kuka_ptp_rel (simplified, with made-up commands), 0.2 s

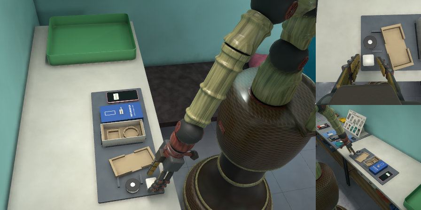R joints -26 5 64 84 -49 12 73, 552 209 56, 36 0 -93, 0 -100 0, 58. Torso joints 248. Camera 710 718 1003, -20 -66 -72, -97 22 6

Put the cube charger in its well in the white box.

PTP_REL {A1 0.00, A2 -0.04, A3 0.86, A4 -0.67, A5 -0.50, A6 -0.09, A7 0.50}
